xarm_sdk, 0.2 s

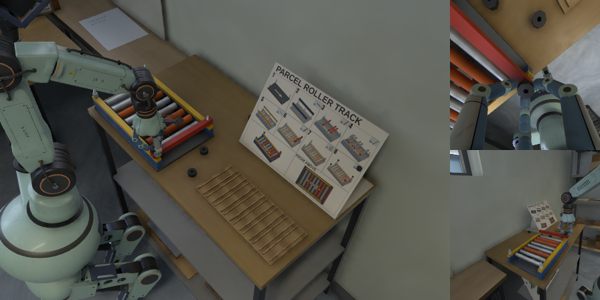R 269 -13 98, 1 0 -100, -84 -55 0, 28, tips 0 -22 146, 21 13 146, -17 10 145. Base. Camera 83 -930 1108, 28 60 -75, 90 -43 0
arm.set_servo_cartesian([269.0, -12.8, 98.2, -179.8, -0.4, -56.9])
arm.set_gripper_position(170)
arm.move_thumb(0.0, -22.4, 145.7)
arm.move_index(20.8, 12.9, 146.1)
arm.move_middle(-17.2, 9.8, 145.0)
base.move(0.0, 0.0, 0.0)

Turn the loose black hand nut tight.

arm.set_servo_cartesian([268.6, -13.5, 98.2, -179.3, -0.2, -26.9])
arm.set_gripper_position(203)
arm.move_thumb(0.0, -24.6, 145.7)
arm.move_index(23.5, 13.6, 146.2)
arm.move_middle(-18.6, 11.0, 145.0)
